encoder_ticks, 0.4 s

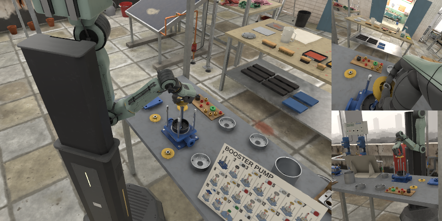R joints 72 -6 138 26 -99 -6, 306 -304 260, 20 17 -97, 66 -75 0, 6, tips 23 37 128, 24 72 131, 8 54 75, -14 52 67. Torso joints 822. Base. Camera -666 -529 1049, 72 23 -65, 31 -95 0
2867,1982,3614,2339,920,1976,6,23,37,128,24,72,131,8,54,75,-14,52,67,822,0,0,2048

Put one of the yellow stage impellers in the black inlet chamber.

2868,1947,3572,2336,989,1943,0,23,43,126,26,65,127,8,54,76,-14,52,67,822,0,0,2048
